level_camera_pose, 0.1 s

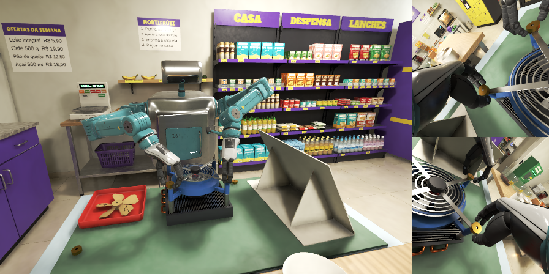R -123 342 625, 0 100 0, 92 0 -39, 30, tips 9 24 123, 24 69 126, 6 70 125. L 73 344 667, 1 100 0, 5 0 100, 30, tips 15 -24 124, 24 -69 125, 7 -70 125. Base. Camera 1291, 0 28 96, 100 1 0
R469585406500600500592500461030t500500500i500500500m500500500 L518586417501600500505500600030t500500500i500500500m500500500 B500500500

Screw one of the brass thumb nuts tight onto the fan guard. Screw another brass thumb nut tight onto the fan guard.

R469586406500600500592500461042t508491502 L518586417501600500505500600031
